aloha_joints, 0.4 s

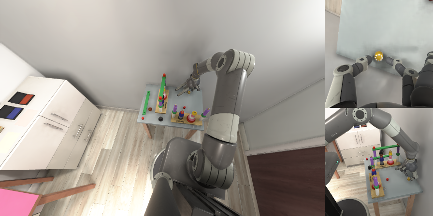R joints -3 57 12 83 -25 44 -115, 697 126 41, 6 4 -100, -54 84 0, 37, tips 0 -31 175, 30 125 157, 0 29 178, -30 125 157. Torso joints 770. Camera 2 176 871, 46 15 -88, 31 -95 0
[-0.044, 0.992, 0.209, 1.449, -0.440, 0.767, -2.004, 0.24, 0.000, -0.031, 0.175, 0.030, 0.125, 0.157, 0.000, 0.029, 0.178, -0.030, 0.125, 0.157, 0.770]

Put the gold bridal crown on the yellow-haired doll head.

[-0.052, 1.021, 0.198, 1.438, -0.431, 0.742, -1.999, 0.17, 0.000, -0.025, 0.175, 0.030, 0.125, 0.157, 0.000, 0.021, 0.178, -0.030, 0.124, 0.156, 0.770]
